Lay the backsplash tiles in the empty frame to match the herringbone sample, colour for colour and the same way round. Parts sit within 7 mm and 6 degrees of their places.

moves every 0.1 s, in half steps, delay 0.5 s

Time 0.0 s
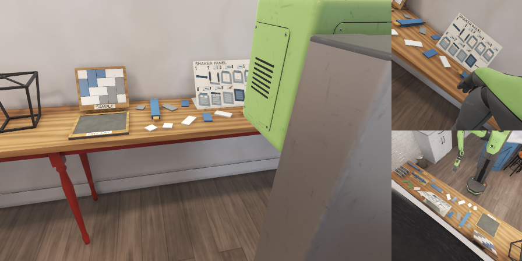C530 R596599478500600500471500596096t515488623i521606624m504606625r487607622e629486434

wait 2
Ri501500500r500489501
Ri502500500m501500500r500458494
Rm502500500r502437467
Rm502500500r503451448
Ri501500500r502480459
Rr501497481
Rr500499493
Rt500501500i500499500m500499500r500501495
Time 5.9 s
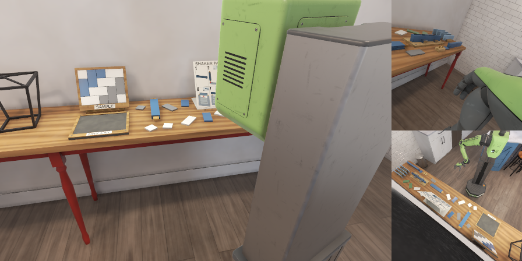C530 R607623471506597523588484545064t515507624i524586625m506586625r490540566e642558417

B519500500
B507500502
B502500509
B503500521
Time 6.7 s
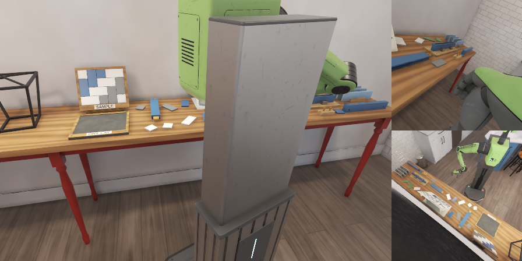C530 R590623498506597523588484545064t515507624i524586625m506586625r490540566e626558442

B514501567
B516501573
R497500503 B516501577
R496500501 B517501579
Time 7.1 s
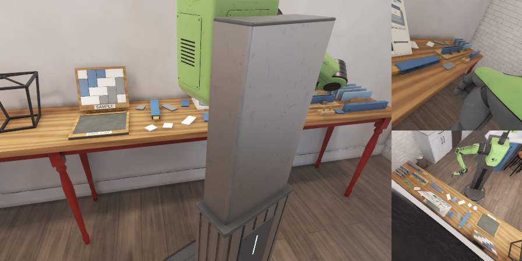C530 R576623506503597524583484554064t515507624i524586625m506586625r490540566e616558456

B517501580
R500498497 B517501578
B515501575
B515501570
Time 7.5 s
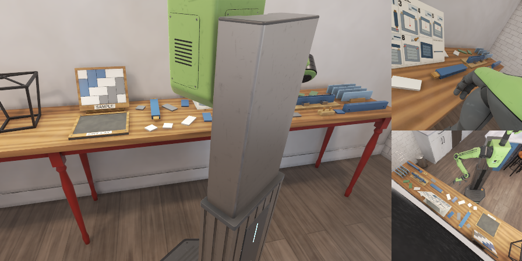C530 R546623519498597524570484570064t515507624i524586625m506586625r490540566e595558479

B514501565
B512501557
B510501548
B508501537
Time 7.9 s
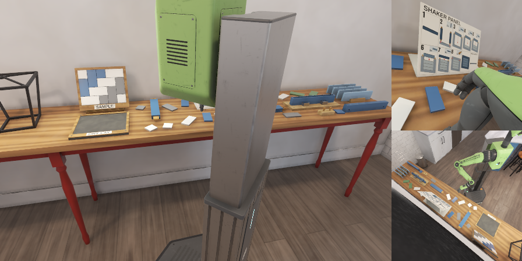C530 R509623525493597523552484584064t515507624i524586625m506586625r490540566e567558497

R504500499 B506500526
B503500515
hold
R503500500
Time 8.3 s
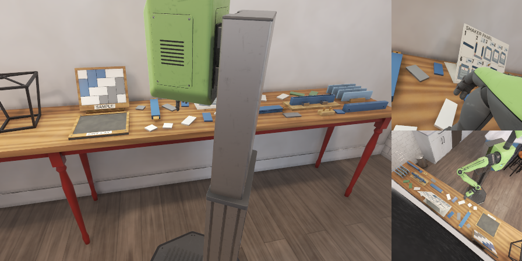C530 R480623524489597521535484592064t515507624i524586625m506586625r490540566e543558507

hold
hold
hold
R494534505492494494500
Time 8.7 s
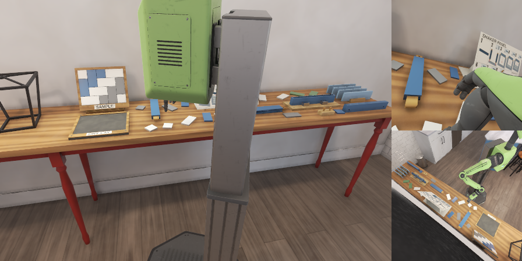C530 R469623522487597520528484595064t515507624i524586625m506586625r490540566e536558509

R489568509486486486500
R486584512483480483500
R483584511483480486500
R487576509485482489500
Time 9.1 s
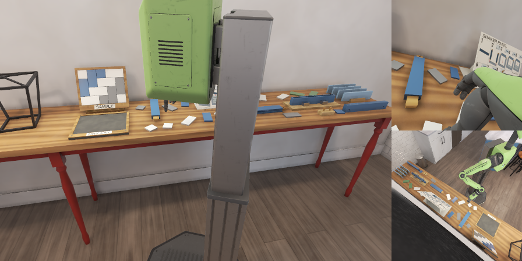C530 R470623522487597520529484595064t515507624i524586625m506586625r490540566e536558509

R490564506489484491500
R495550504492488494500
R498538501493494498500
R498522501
